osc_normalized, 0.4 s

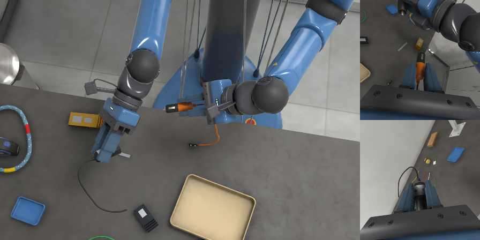R 501 -305 243, 82 -37 -43, -57 -54 -62, 27. L 373 -122 257, -7 -79 -61, -89 -22 39, 22. Base. Camera 789 -101 1240, -36 -3 -93, -9 100 0

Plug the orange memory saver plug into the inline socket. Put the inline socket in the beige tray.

[0.017, 0.346, 0.211, 0.327, -0.216, 0.068, 1.00, 0.168, 0.178, 0.236, -0.059, 0.328, 0.301, 1.00, 0.000, 0.000, 0.000]
